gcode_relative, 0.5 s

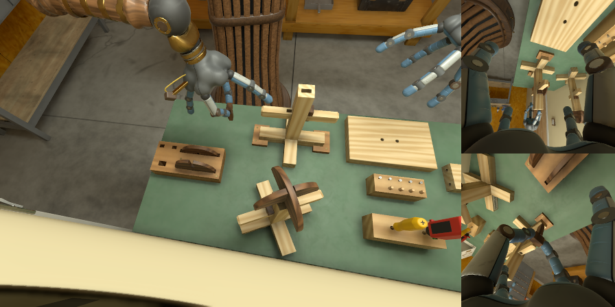R 589 -79 253, 13 31 -94, -98 18 -8, 24, tips 0 -22 178, 127 0 171, 0 22 178, -126 0 172. L 530 442 268, 9 -57 -82, 60 69 -41, 195, tips 0 110 179, 110 0 178, 0 -110 178, -109 0 179. Base. Camera 990 -24 802, -41 -7 -91, 1 100 -8

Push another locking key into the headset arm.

T1 G91 G1 X-12.6 Y111.9 Z40.8 A-0.1 B2.7 C-0.1 S9.6
